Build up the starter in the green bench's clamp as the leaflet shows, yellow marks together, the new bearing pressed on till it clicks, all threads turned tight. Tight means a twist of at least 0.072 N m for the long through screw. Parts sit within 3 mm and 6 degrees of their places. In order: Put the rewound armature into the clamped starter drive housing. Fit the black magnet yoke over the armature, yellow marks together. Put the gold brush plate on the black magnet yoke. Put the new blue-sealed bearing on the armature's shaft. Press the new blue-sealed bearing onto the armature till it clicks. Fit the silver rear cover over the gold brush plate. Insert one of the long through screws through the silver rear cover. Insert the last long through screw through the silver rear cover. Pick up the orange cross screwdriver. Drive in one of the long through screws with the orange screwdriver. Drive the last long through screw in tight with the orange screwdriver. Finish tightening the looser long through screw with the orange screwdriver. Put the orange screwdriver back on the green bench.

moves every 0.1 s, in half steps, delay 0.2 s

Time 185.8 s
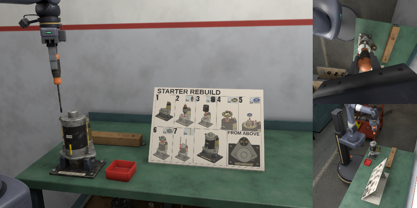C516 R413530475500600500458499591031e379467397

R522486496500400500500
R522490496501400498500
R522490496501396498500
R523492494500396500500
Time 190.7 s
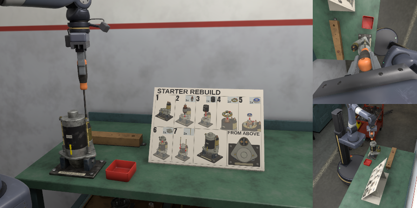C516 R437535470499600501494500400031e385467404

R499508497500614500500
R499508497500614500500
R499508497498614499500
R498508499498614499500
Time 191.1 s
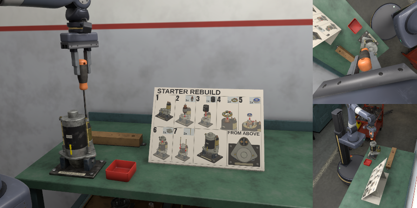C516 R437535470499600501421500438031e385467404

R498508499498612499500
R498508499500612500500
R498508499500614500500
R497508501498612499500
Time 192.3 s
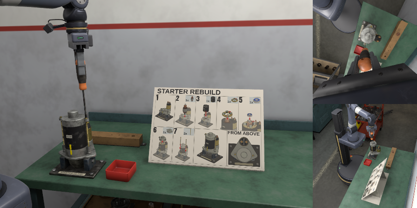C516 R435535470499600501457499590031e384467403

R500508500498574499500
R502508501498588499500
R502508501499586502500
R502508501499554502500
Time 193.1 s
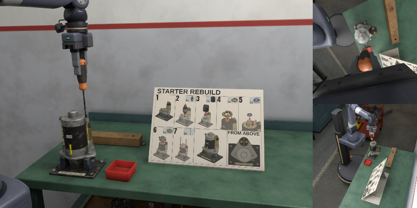C516 R435535471499600501525499597031e384467404

R501508498500504500500
R501508498500528500500
R502508501497556501500
R502508501497568501500
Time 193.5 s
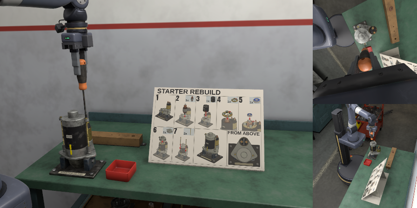C516 R435535471500600501533499594031e384467403

R502508501499566502500
R501508498500542500500
hold
hold
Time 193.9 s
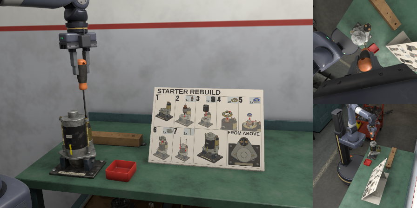C516 R435535471500600501569500572031e385467404

hold
R502508501497526501500
R502508501497554501500
R502508501499564502500
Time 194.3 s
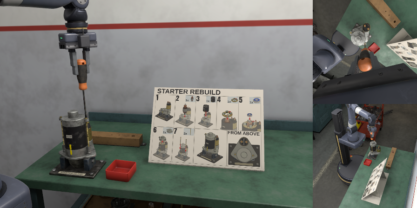C516 R435535471500600501575500566031e385467404

R503508499500560500500
R500508500500538500500
R500508500
hold
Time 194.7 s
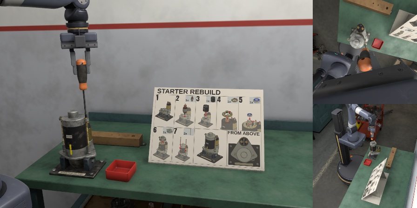C516 R436535471500600501595500532031e385467404

hold
R503508499499526502500
R503508499499554502500
R503508499499562502500
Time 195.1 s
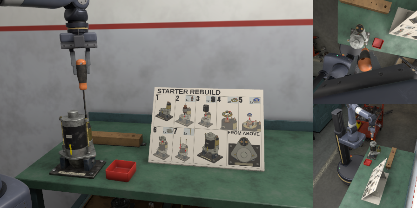C516 R436535471500600501596500529031e385467404

R503508499500560500500
R500508500500538500500
R500508500
R500508500499504502500
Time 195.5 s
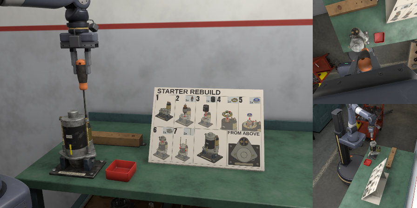C516 R436535471500600501599500486031e385467404

hold
hold
R501508498500534500500
R503508499500562500500
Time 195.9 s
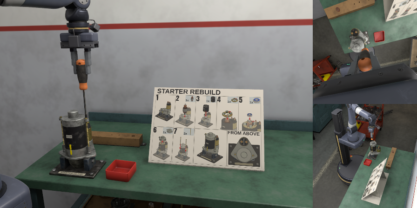C516 R436535471500600500599500484031e385467405

R503508499499546502500
R502508501499520502500
hold
hold
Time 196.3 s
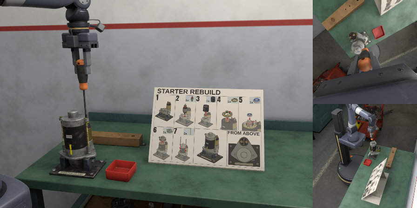C516 R437535471499600500590501456031e385467405

R498486504500498500506
R495470513497492496500
R488478541490478493500
R479508568481464488500
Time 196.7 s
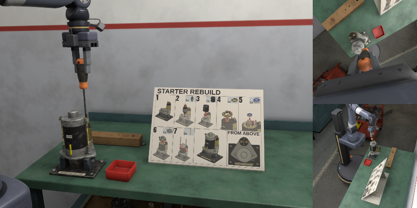C516 R436532473501600499591499458031e386467405

R477536580477454484500
R477554576475446483500
R481568569472436484500
R485574564471432483500
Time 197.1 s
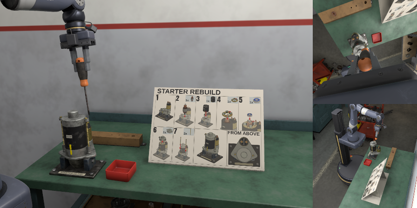C516 R431539489515598485598484492031e389470420

R487578556469430482500
R490582551468426484500
R493586544467424485500
R495588540467426485500
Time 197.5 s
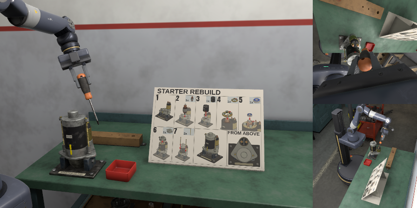C516 R428556502539589476584477549031e388477437

R494592533467428485500
R497596528468430488500
R499598520471436490500
R497598514475446492500
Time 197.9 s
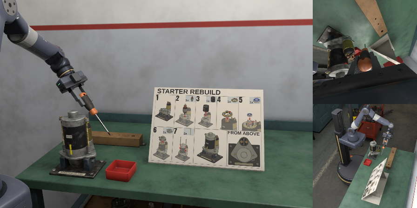C516 R427577510560578482542488590031e385484450

R485596508482464495500
R469594504491482500500
R457588505499494502500
R453590505502500505506
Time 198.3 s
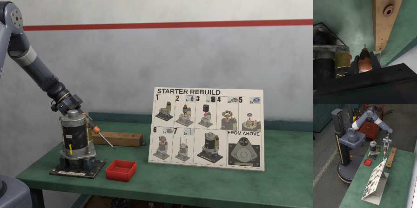C516 R424599513567573490514501599032e382493461

R465580502503500508500
R477570502
R487550500
R494534499500502504500
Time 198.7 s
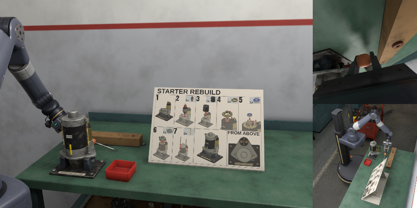C516 R415617514565575491513500599032e378503470

R498520499
R501512498501500503500
R499506497
hold
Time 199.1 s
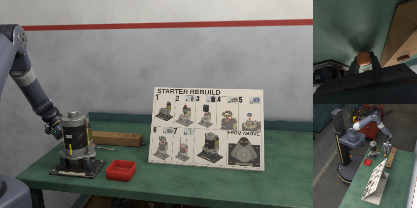C516 R414622514564576491514501599032e378506472

hold
hold
R501500498501500503520
hold
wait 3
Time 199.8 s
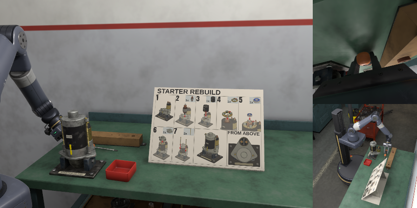C516 R414623514564576491513500599031e378507473

hold
hold
hold
hold
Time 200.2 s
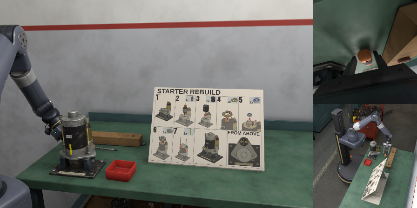C516 R414623514564577491513500599051e378507472

hold
R498488499
R494468499
R489444499
R485426499
R485426499
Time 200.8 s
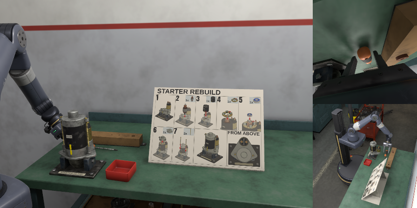C516 R414620514564577491513500599051e378505471

R487434498
R491450500
R496468500
R498482499
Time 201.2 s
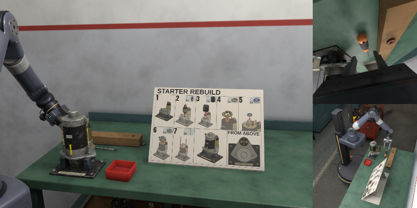C516 R410603514564577491513500599051e376495462

hold
hold
hold
hold
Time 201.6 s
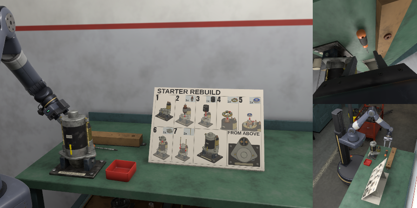C516 R410600515564577491513500599051e376493461

hold
R502498496
hold
hold
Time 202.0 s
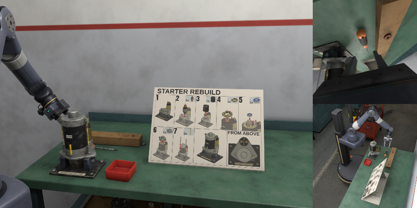C516 R410600515564577491513500599051e376493461

hold
hold
hold
hold
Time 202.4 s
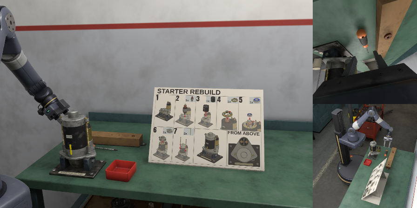C516 R410600514564577491513500599051e376493461

done
